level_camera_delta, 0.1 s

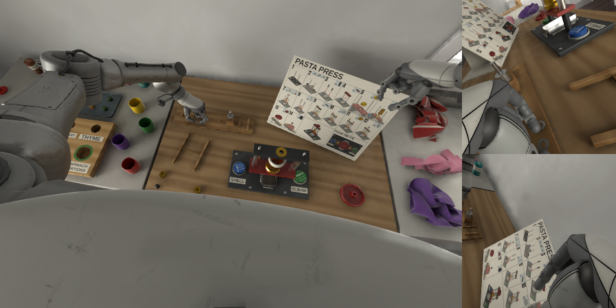R 434 428 352, 0 100 1, -45 -1 89, 14, tips 15 30 134, 17 72 136, 7 47 80, -11 44 72. L -160 765 505, -2 99 -15, -99 0 15, 13, tips 16 -30 122, 18 -72 123, 7 -47 80, -11 -44 71. Base. Head 9 66. Camera 1583, 0 91 41, 100 0 0

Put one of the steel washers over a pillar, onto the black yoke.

R500500500500500500501t500500500i500500500m500500500r500500500 L500506499500500500501t500501500i500500500m500500500r500500500 B500500500
